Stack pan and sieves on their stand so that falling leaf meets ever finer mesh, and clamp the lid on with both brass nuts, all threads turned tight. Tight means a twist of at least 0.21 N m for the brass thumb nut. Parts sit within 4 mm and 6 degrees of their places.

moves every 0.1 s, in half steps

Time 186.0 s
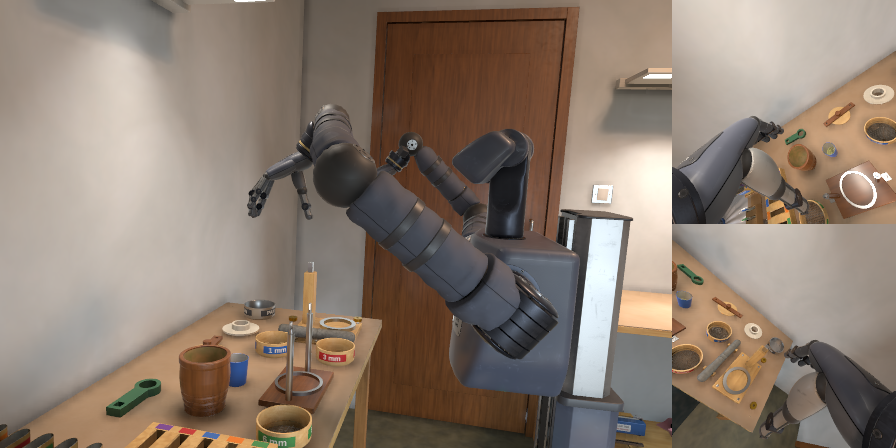C507 R526530618500600500401500517096t515488623i521606624m504606625r487607622l472604602e608537616 L469526510500600500599500483096t515512623i521394624m504394625r487393622l472396602e500504428

R502502499 L500502500
R502500499 L500498500
R500490500e502482499 L500488500e501484502
R500476500e502468499 L502474499e502468499
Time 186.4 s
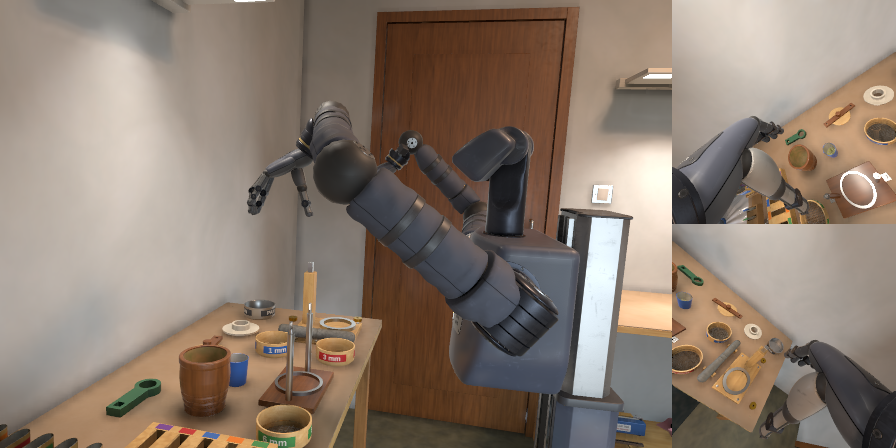C507 R526528618500600500401500517096t515488623i521606624m504606625r487607622l472604602e608535616 L469524510500600500599500483096t515512623i521394624m504394625r487393622l472396602e500503429

R502464499e502456499 L502464499e502458499
R502454499e502446496 L501454497e504454502
R502452499e502442496 L499452498e505454504
R502458499e502450496 L500458500e502458503
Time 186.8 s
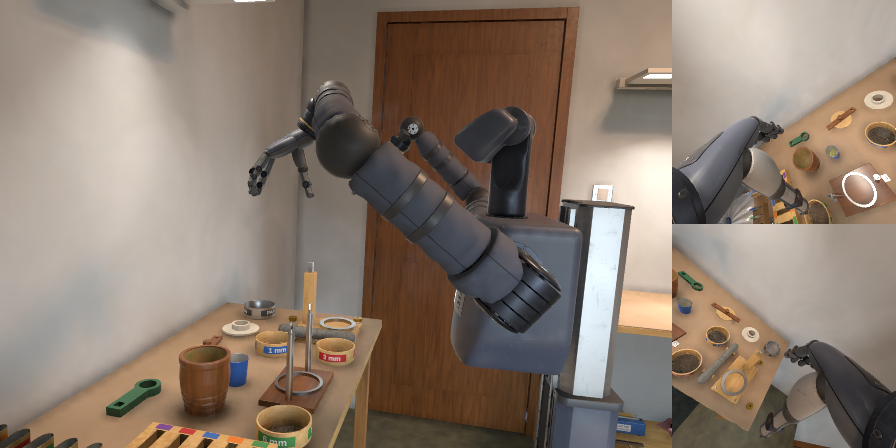C507 R526517618500600500401500517096t515488623i521606624m504606625r487607622l472604602e609525616 L469513510500600500599500483096t515512623i521394624m504394625r487393622l472396602e501493429

R500462500e502456499 L500462500e501460502
R500464500e502456499 L500464500e501458502
R500462500e502452499 L500460500e503456501
R502462499e502454499 L502462499e503456501
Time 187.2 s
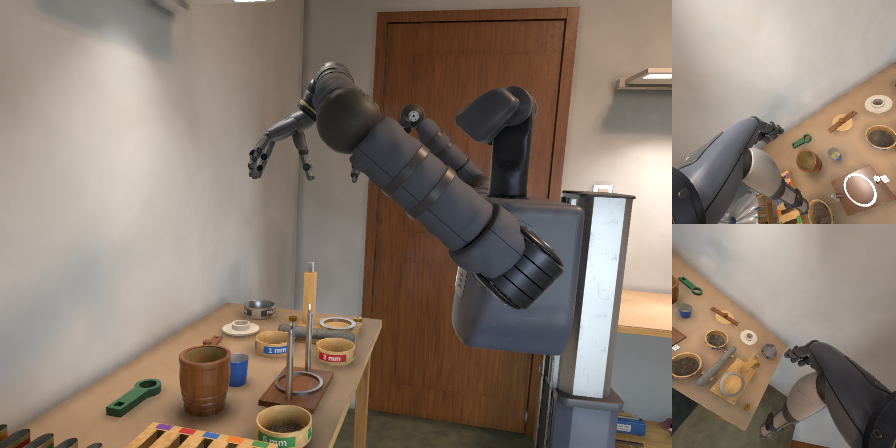C507 R526508618500600500401500517096t515488623i521606624m504606625r487607622l472604602e609515616 L469504510500600500599500483096t515512623i521394624m504394625r487393622l472396602e501484429

R502462499e502454499 L501462497e501458502
R502462499e502456499 L499462498e501458502
R500464500e502456499 L500462500e501458502
R500464500e502456499 L500464500e501458502
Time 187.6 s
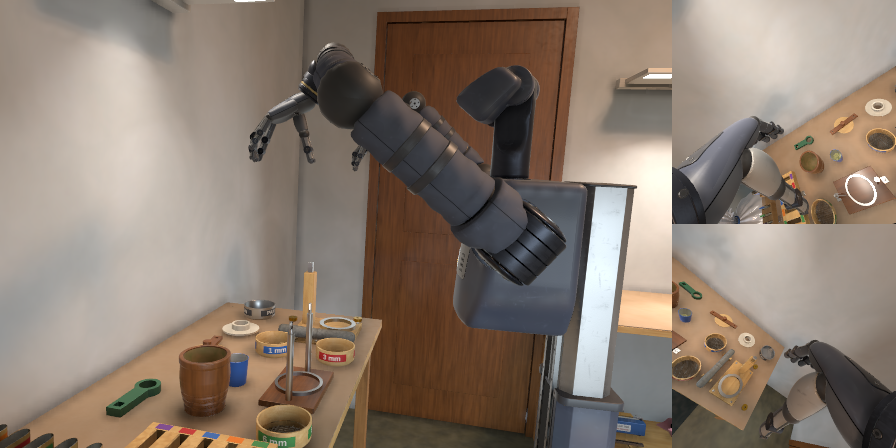C507 R526499618500600500401500517096t515488623i521606624m504606625r487607622l472604602e609506616 L469495510500600500599500483096t515512623i521394624m504394625r487393622l472396602e501475429

R502468499e500462500 L500470500e500460500
R502480499e499476503 L500480500e498466497
hold
hold
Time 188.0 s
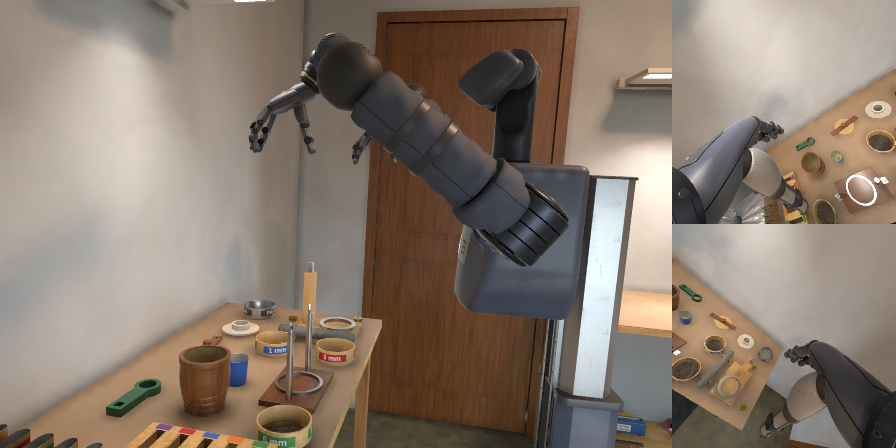C507 R526495618500600500401500517096t515488623i521606624m504606625r487607622l472604602e608502616 L469492510500600500599500483096t515512623i521394624m504394625r487393622l472396602e500469428

L499502498
hold
hold
hold
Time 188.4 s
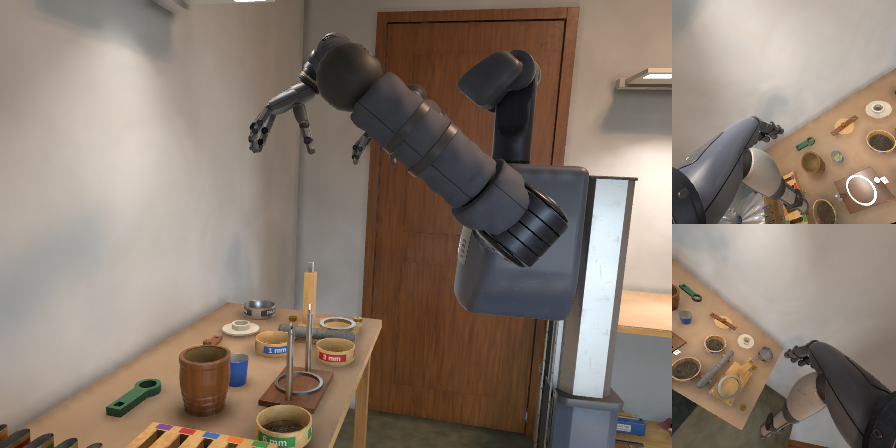C507 R526495618500600500401500517096t515488623i521606624m504606625r487607622l472604602e608502616 L469491510500600500599500483096t515512623i521394624m504394625r487393622l472396602e500469428

Rr500499500
Ri501500500m501500500r500480501l501492504
Ri502500500m502500500r501448487l503463506
Rr502437457l507439486
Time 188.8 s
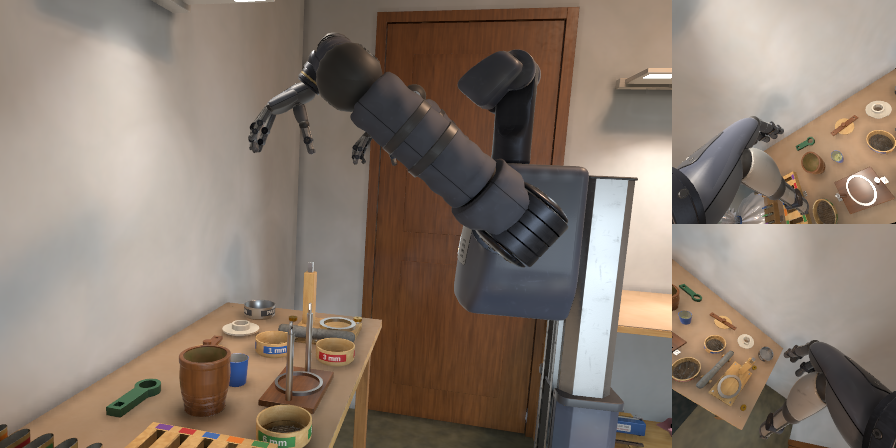C507 R526495618500600500401500517096t515488623i522605624m505606625r488569617l473581609e608502616 L469491510500600500599500483096t515512623i521394624m504394625r487393622l472396602e500469428

Ri502500500r502457447l507445457
Rr502485459l504472453
Rr501498486l501496471
Rr500500498l500501493
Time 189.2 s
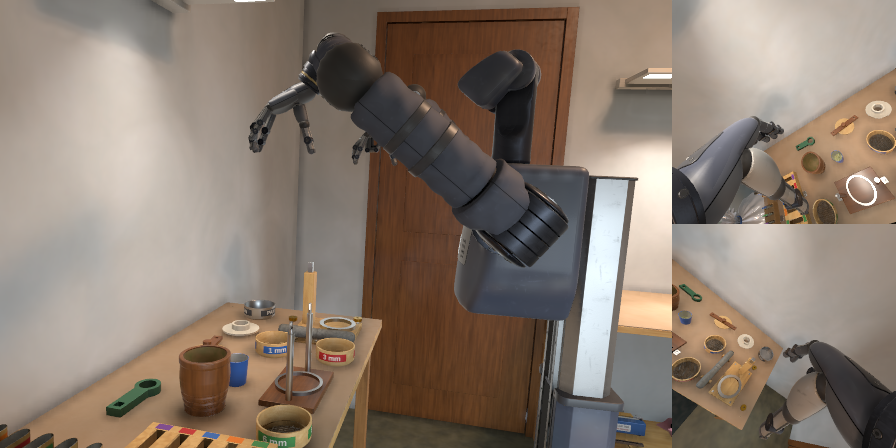C507 R526495618500600500401500517096t515488623i524605624m506606625r490540569l479539562e608502616 L469491510500600500599500483096t515512623i521394624m504394625r487393622l472396602e500469428

Rr500500498l501500498 L501504497
Rr500500498l500500498 L507516484
Rr500500498l500500498 L514532468
Rr500500498 L520548448
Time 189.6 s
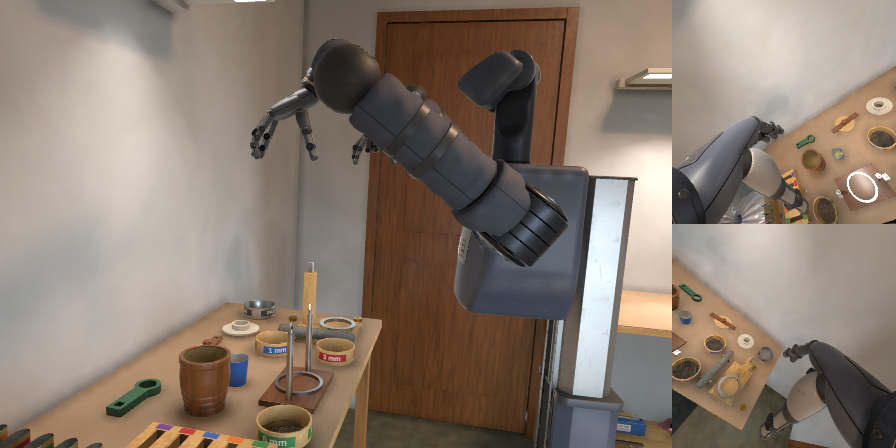C507 R526495618500600500401500517096t515488623i524605624m506606625r490540567l479539560e608502616 L471496505500600500599500483096t515512623i521394624m504394625r487393622l472396602e499470424

L526560431
L527566425
L528568427
L529568429e507528423
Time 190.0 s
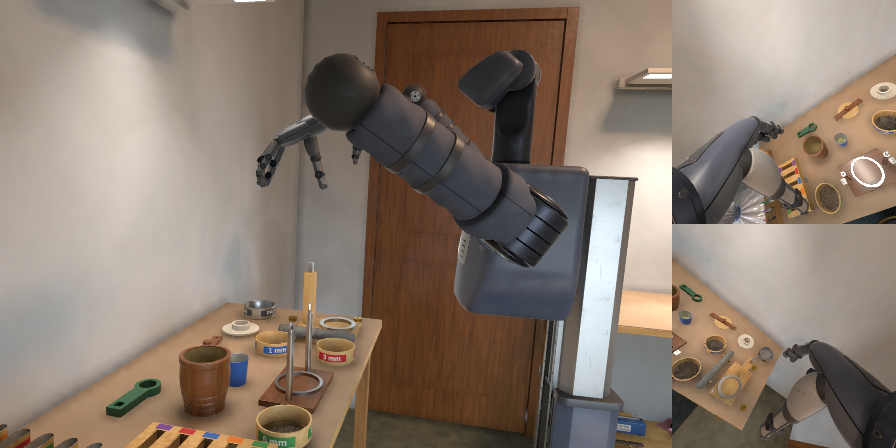C507 R526495618500600500401500517096t515488623i524605624m506606625r490540566l479539560e608502616 L477511489500600500599501483096t515512623i521394624m504394625r487393622l472396602e498477407

L530568430e513528425
L529568429e515534428
L528568427e519538428
L528566430e522538428
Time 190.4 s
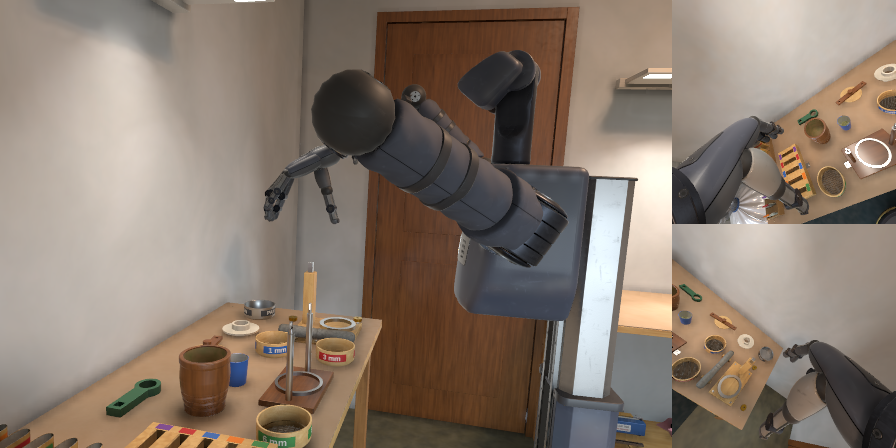C507 R526495618500600500401500517096t515488623i524605624m506606625r490540566l479539560e608502616 L483525473500600500599500483096t515512623i521394624m504394625r487393622l472396602e501485390

L527562432e527538432
L522552447
L515536463
L508520481
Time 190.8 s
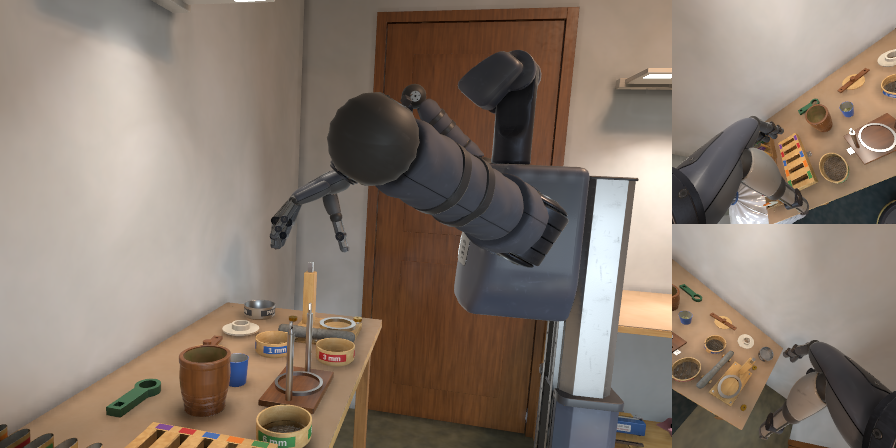C507 R526495618500600500401500517096t515488623i524605624m506606625r490540566l479539560e608502616 L488535462500600500599500483096t515512623i521394624m504394625r487393622l472396602e506493378

hold
hold
hold
hold
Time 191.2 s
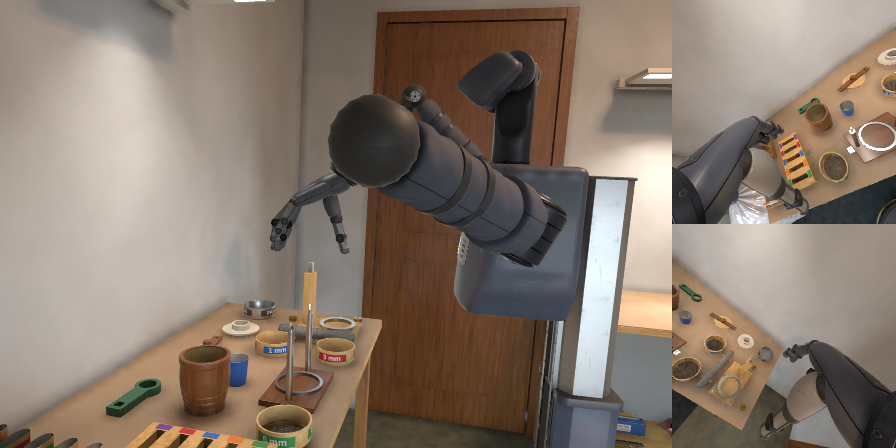C507 R526495618500600500401500517096t515488623i524605624m506606625r490540566l479539560e608502616 L488535462500600500599500483096t515512623i521394624m504394625r487393622l472396602e506494377

B500500504
B500500511
B500500519
B500500527
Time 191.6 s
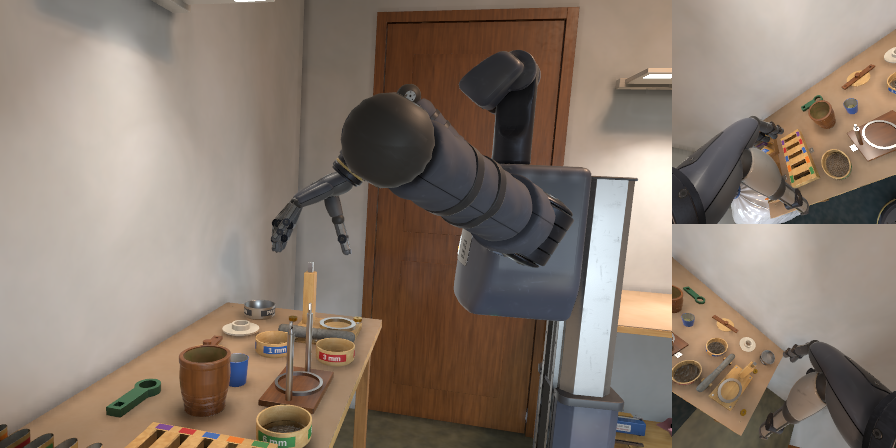C507 R522495616500600500401500514096t515488623i524605624m506606625r490540566l479539560e604502617 L488535459500600500599500486096t515512623i521394624m504394625r487393622l472396602e509494374

R499502498 L501502497 B500500534
L501502497 B500500540
R501502497 B500500546
B500500553
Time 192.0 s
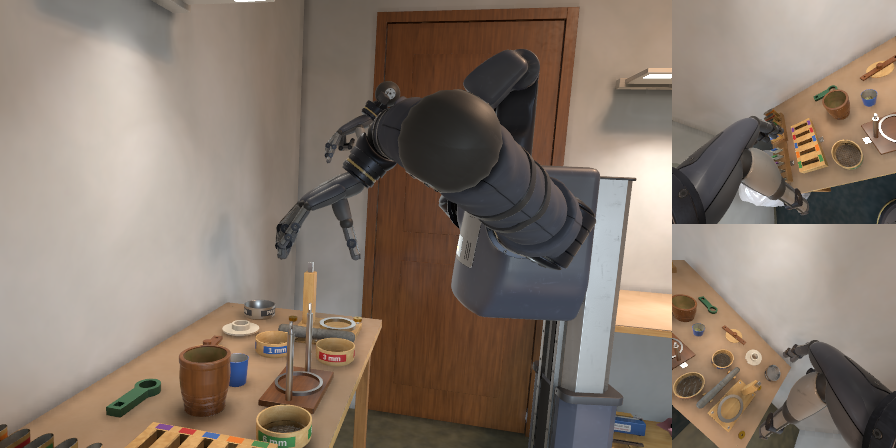C507 R504495605500600500400500500096t515488623i524605624m506606625r490540566l479539560e588501617 L492535444500600500600500500096t515512623i521394624m504394625r487393622l472396602e523494365

B500500559
R499502498 L501502497 B500500564
B500500568
B500500572
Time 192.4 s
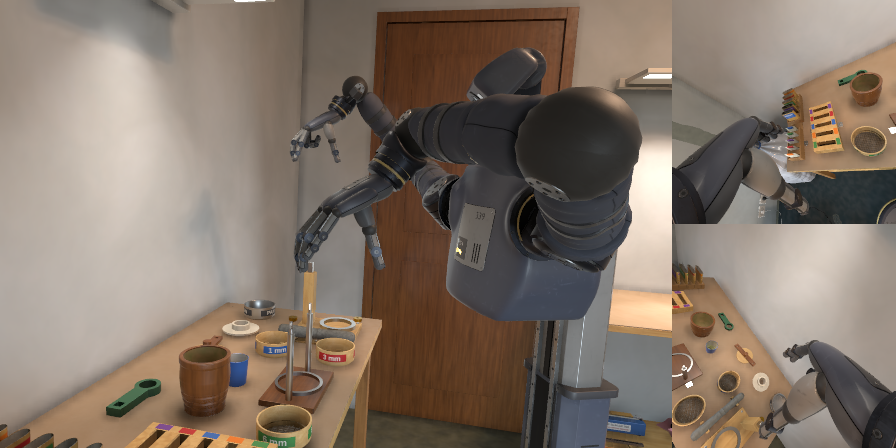C507 R483495587500600500402500482096t515488623i524605624m506606625r490540566l479539560e561501613 L500535427500600500598500518096t515512623i521394624m504394625r487393622l472396602e547494353

B500500575
R502504499 L500502500500498500500 B500500577
B500500580
B500500581
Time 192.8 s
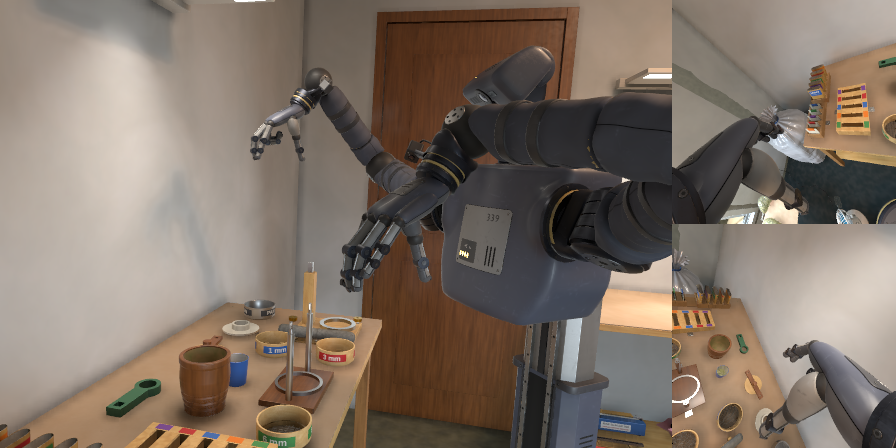C507 R458495554500600500410500456096t515488623i524605624m506606625r490540566l479539560e530501602 L518535404500600500590500545096t515512623i521394624m504394625r487393622l472396602e578494346

L502502499 B500500582
B500500582
B500500581
B500500579
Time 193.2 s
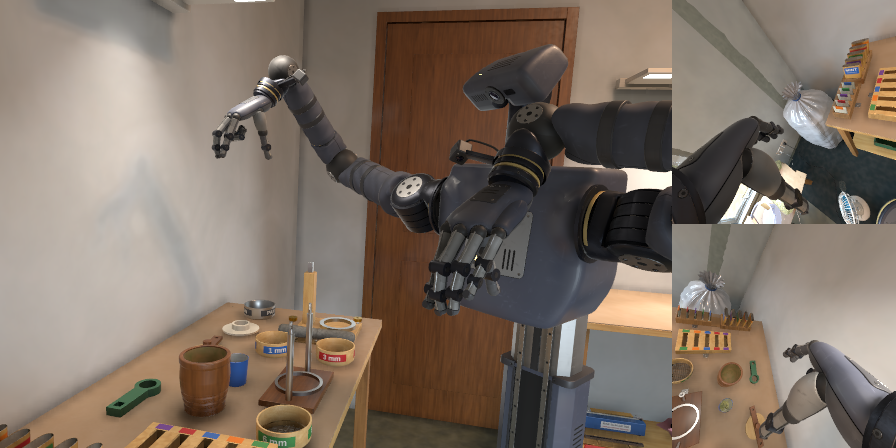C507 R444495517500600500424500435096t515488623i524605624m506606625r490540566l479539560e502501582 L540535388500600500576500565096t515512623i521394624m504394625r487393622l472396602e613494347

B500500576
B500500574
B500500570
R501502502 B500500566
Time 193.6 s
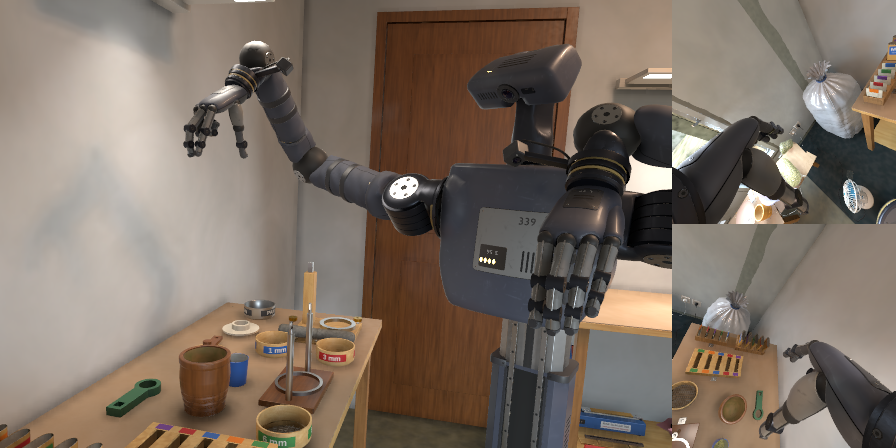C507 R440495483500600500440500420096t515488623i524605624m506606625r490540566l479539560e481501559 L562535379500600500559500581096t515512623i521394624m504394625r487393622l472396602e643494355

B500500560
B500500555
L498502501 B500500549
B500500543
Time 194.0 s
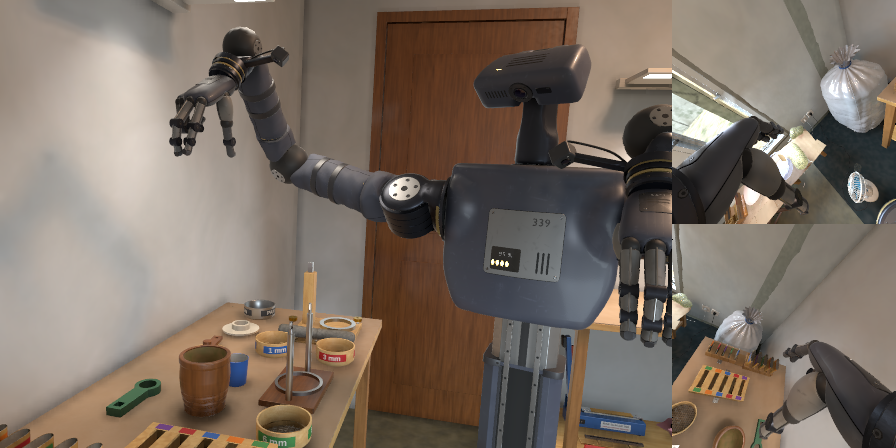C507 R442495458500600500454500411096t515488623i524605624m506606625r490540566l479539560e469501538 L579535375500600500545500589096t515512623i521394624m504394625r487393622l472396602e664494366

R499504503 B500500536
B500500528
R500502504 L498502501 B500500521
L498502501500502500500 B500500514
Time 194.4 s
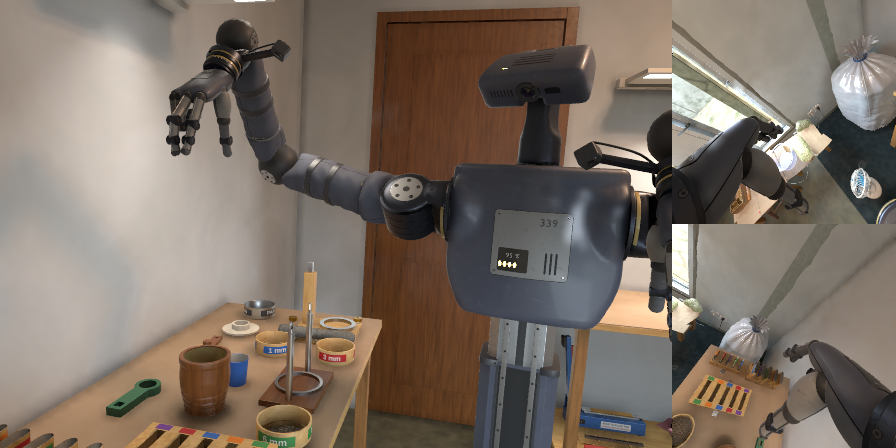C507 R444495447500600500461500408096t515488623i524605624m506606625r490540566l479539560e464501527 L587535374500600500538500593096t515512623i521394624m504394625r487393622l472396602e674494373

L498502501 B500500507
R499504503 B496500501
B486500499
B473500499
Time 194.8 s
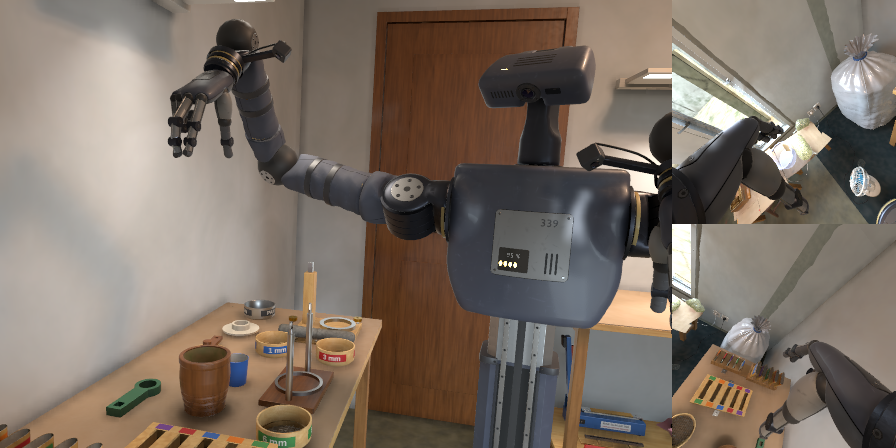C507 R445496448500600501462501407096t515488623i524605624m506606625r490540566l479539560e465501528 L589536377500600501538499593096t515512623i521394624m504394625r487393622l472396602e676494376

B461500500
B451500500
B444500500
B440500500
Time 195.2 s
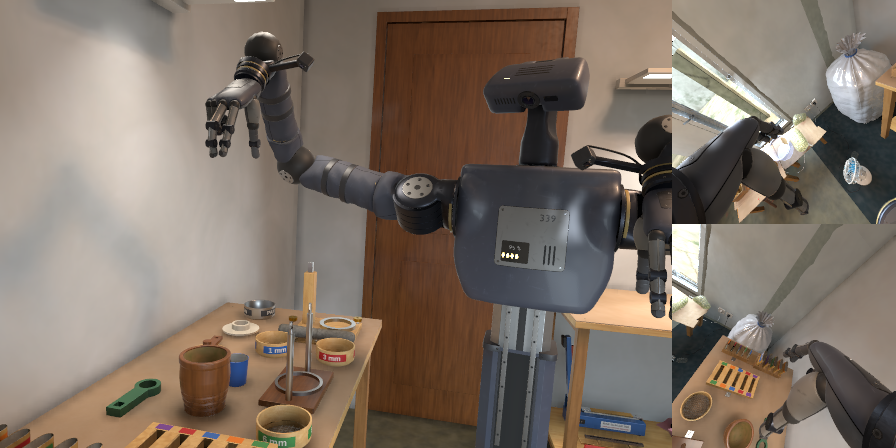C507 R454495470500600500462500407096t515488623i524605624m506606625r490540566l479539560e472501547 L598535399500600500538500593096t515512623i521394624m504394625r487393622l472396602e684494395

B438500500
B440500500
B444500500
B451500500
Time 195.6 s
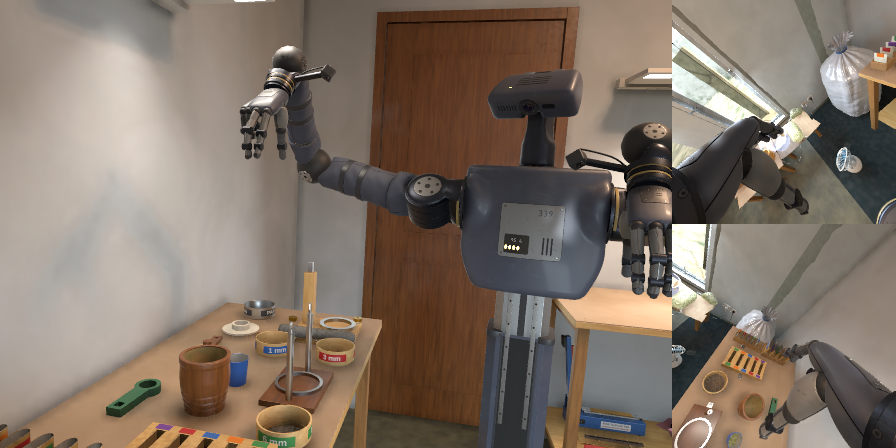C507 R464495495500600500462500407096t515488623i524605624m506606625r490540566l479539560e482502571 L608535424500600500538500593096t515512623i521394624m504394625r487393622l472396602e694494420

B461500500
B472500500
B484500500
B496500498
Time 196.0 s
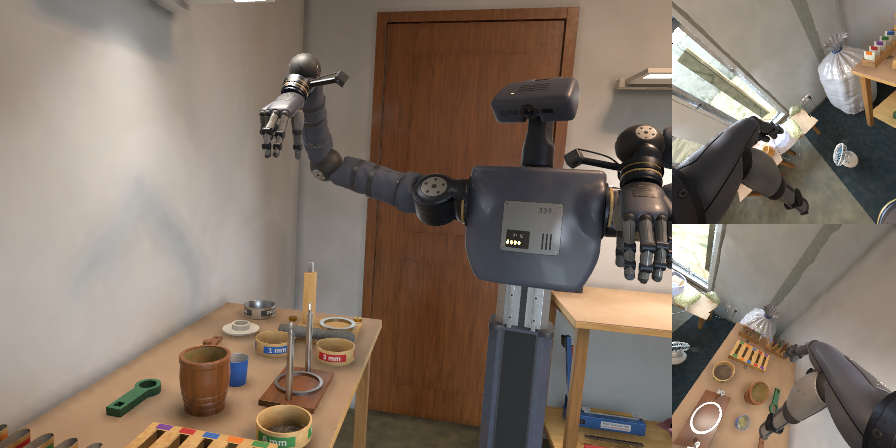C507 R470494509499600499462498407096t515488623i524605624m506606625r490540566l479539560e487500583 L613534436499600499538501593096t515512623i521394624m504394625r487393622l472396602e698494432

B501500491
B502500479
R497498502 B500500467
L501496513 B499500456
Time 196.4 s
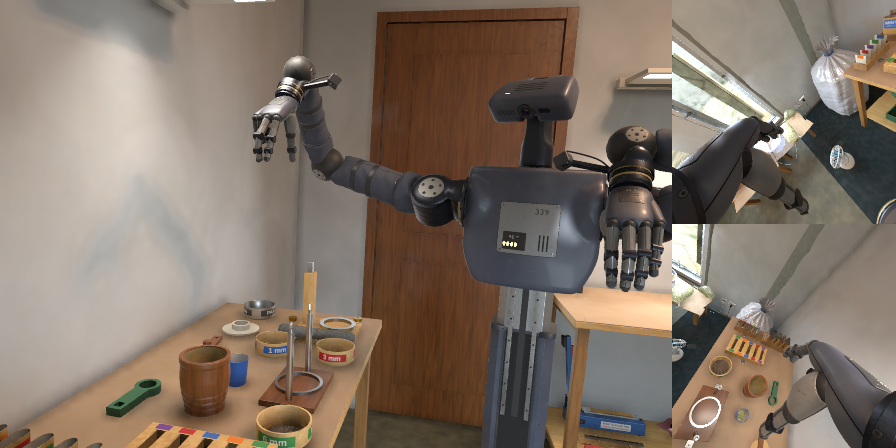C507 R466496516500600500455500410096t515488623i524605624m506606625r490540566l479539560e490500590 L603535433500600500544500590096t515512623i521394624m504394625r487393622l472396602e692494427

R501494506 B499500447
B500500439
B502500431
R507498491 B502500426
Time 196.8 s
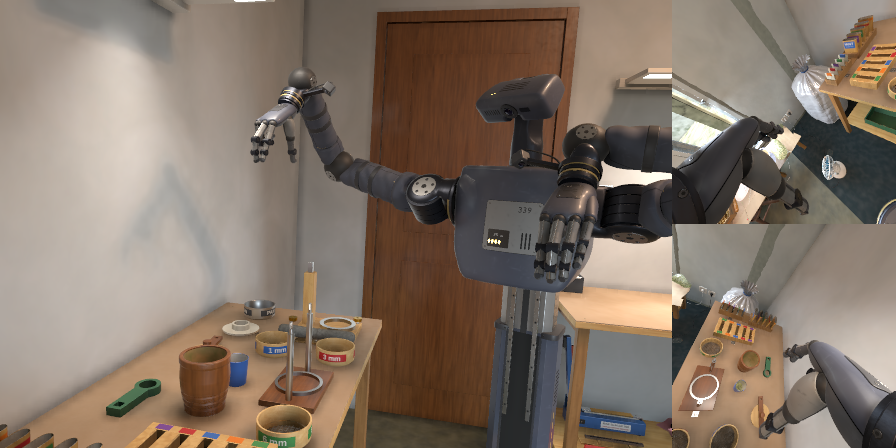C507 R461497545501600500439501421096t515488623i524605624m506606625r490540566l479539560e502500613 L581536437501600500561499579096t515512623i521394624m504394625r487393622l472396602e671495415

R519490500 B500500425
B499500425
L496498505 B499500425
B500500426
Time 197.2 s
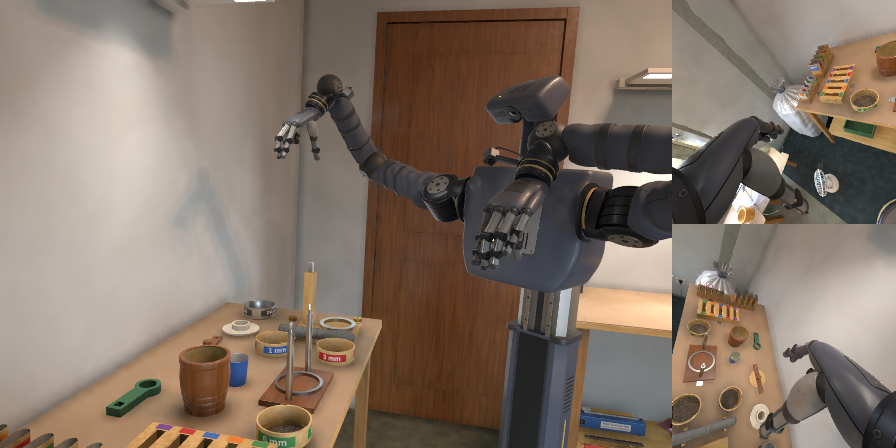C507 R472495582499600500422499437096t515488623i524605624m506606625r490540566l479539560e522500637 L563534449499600500578501563096t515512623i521394624m504394625r487393622l472396602e640494406

B501499430
B501499438
B501499447
R507490496 B500499455
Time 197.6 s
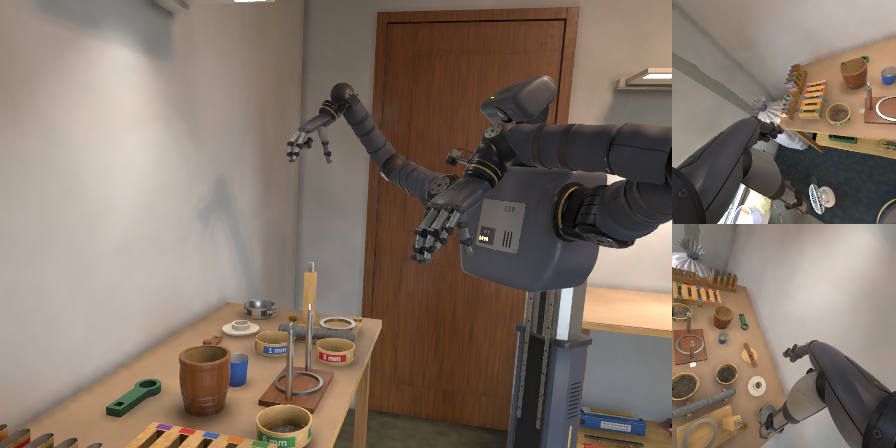C507 R480495607500600500412500452096t515488623i524605624m506606625r490540566l479539560e542500653 L545535460500600500588500548096t515512623i521394624m504394625r487393622l472396602e613494404

R497496495 B499499464
B499499474
R489502493 L493504497 B499499485
R493498492
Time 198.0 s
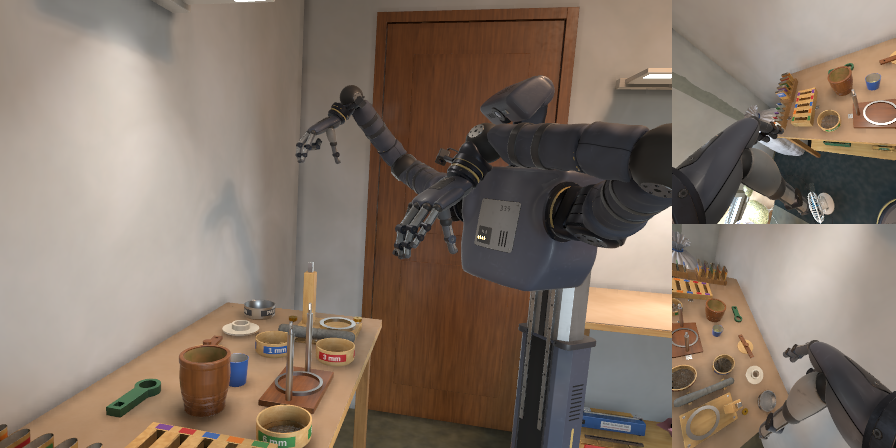C507 R484496616500600500409500459096t515488623i524605624m506606625r490540566l479539560e553500659 L539535465500600500591500542096t515512623i521394624m504394625r487393622l472396602e602494404

L501502495
hold
hold
hold
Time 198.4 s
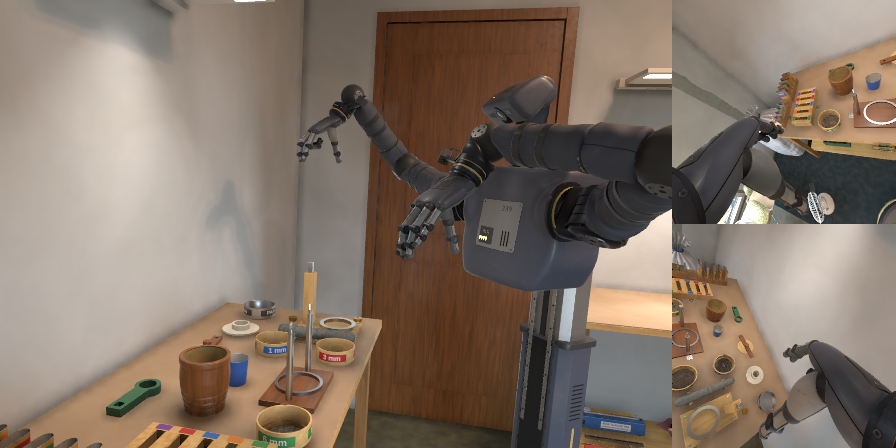C507 R485495616500600500409500458096t515488623i524605624m506606625r490540566l479539560e553499659 L540535465500600500591500542096t515512623i521394624m504394625r487393622l472396602e602494404

hold
R495498496
L499502498
hold
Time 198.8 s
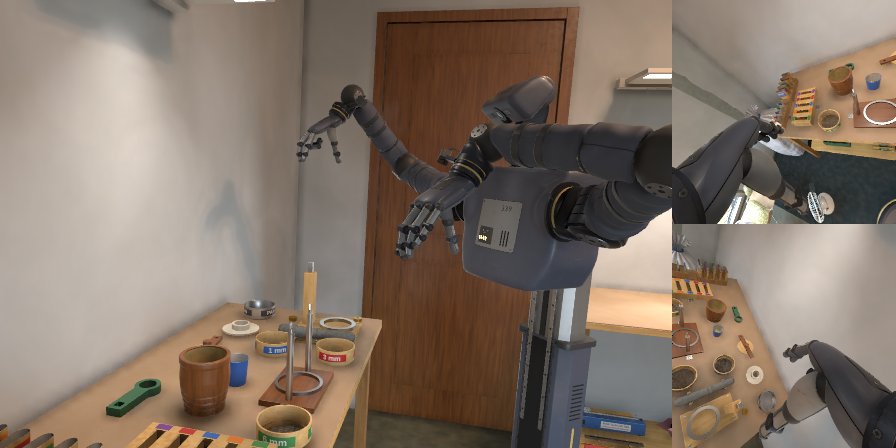C507 R485495615500600500409500458096t515488623i524605624m506606625r490540566l479539560e553499659 L540535465500600500591500542096t515512623i521394624m504394625r487393622l472396602e602494404

hold
L496504498 B500500500
R490502499
R487504501497502499500
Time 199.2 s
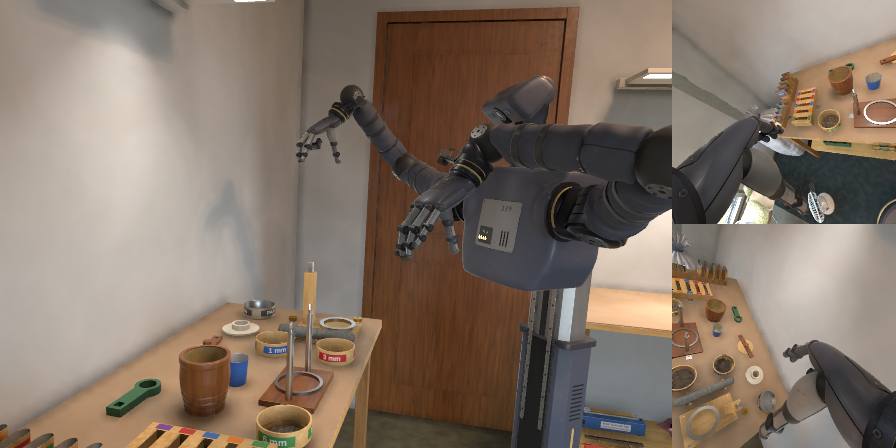C507 R484496616500600500409500459096t515488623i524605624m506606625r490540566l479539560e553499659 L540535464500600500591500542096t515512623i521394624m504394625r487393622l472396602e602495404

R481506504495504499500e506516506
R475510508492504498500e509514507
R471516513492504498500e506518506
R464520514492506498500e501526506
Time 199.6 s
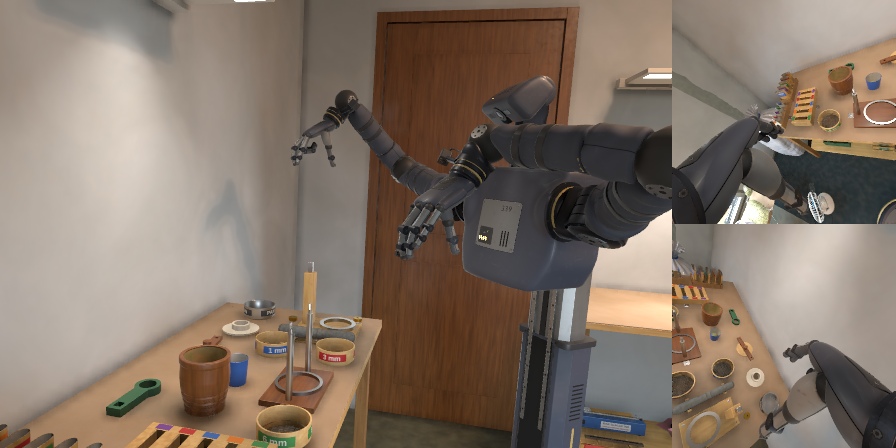C507 R480499619501600494408499462096t515488623i524605624m506606625r490540566l479539560e552502659 L540535464500600500591500542096t515512623i521394624m504394625r487393622l472396602e602495404

R458524516489508497500
R453530519488508496500e496534505
R450536521489508497500e498530504
R447542520489510497500e506520506
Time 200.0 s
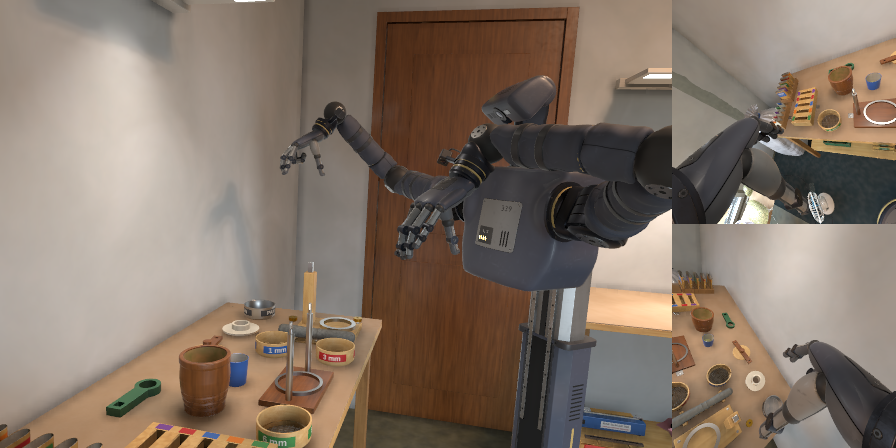C507 R471507623503599484405498468096t515488623i524605624m506606625r490540566l479539560e547510659 L540535464500600500591500542096t515512623i521394624m504394625r487393622l472396602e602495404

R445548521490510495500e513510506
R445550521490510495500e513504506
R443554518491510496500e509508507
R440556517493510497500e507506503
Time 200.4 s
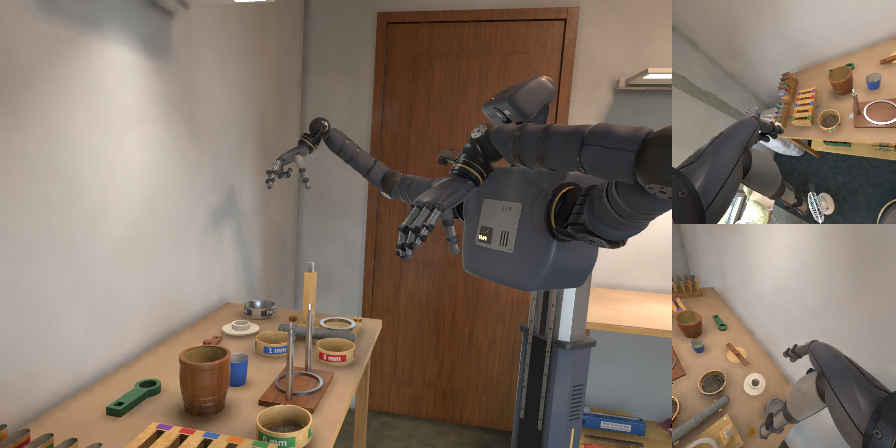C507 R459518627505597476403499475096t515488623i524605624m506606625r490540566l479539560e543515658 L540535464500600500591500542096t515512623i521394624m504394625r487393622l472396602e602495404

R440562517495512496500e505504504
R441564514498512497500e501504502
R442560512499510498500
R444558512502510496500
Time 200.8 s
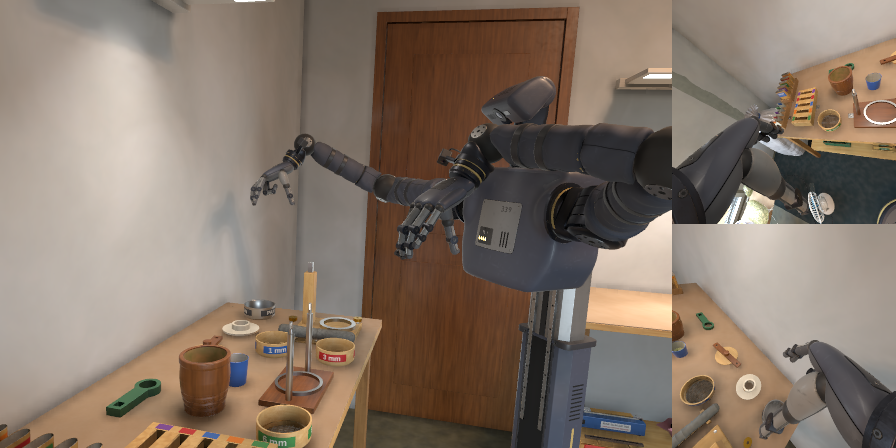C507 R447532631506596473401502483096t515488623i524605624m506606625r490540566l479539560e538518655 L540535464500600500591500542096t515512623i521394624m504394625r487393622l472396602e602495404

R445554514505510497500e496496498
R448550515507508500500e496496498
R452544517510508501500e501484502 Le508490502
R457538521512510500500e503478501 Le508494502
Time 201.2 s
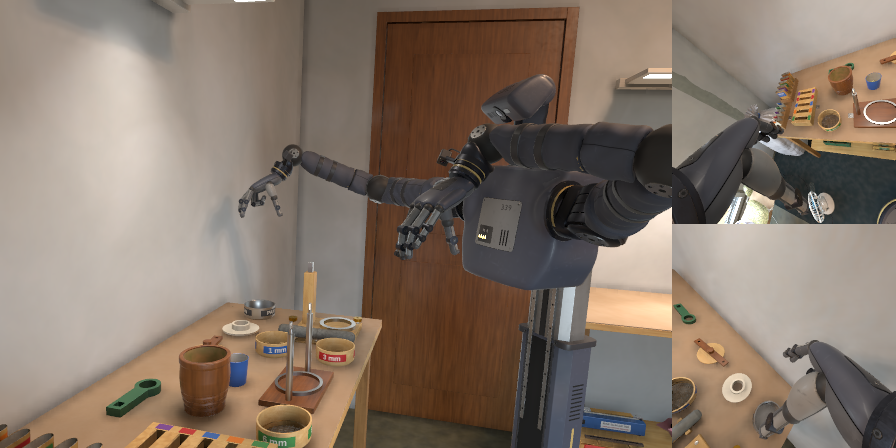C507 R438540633506597477401503488096t515488623i524605624m506606625r490540566l479539560e532519652 L540535464500600500591500542096t515512623i521394624m504394625r487393622l472396602e602494404

R454536528513512502500e499480498
R452538533517512501500e499480494
R462528530515508502500e502484499
R471520529513506502500e507490503
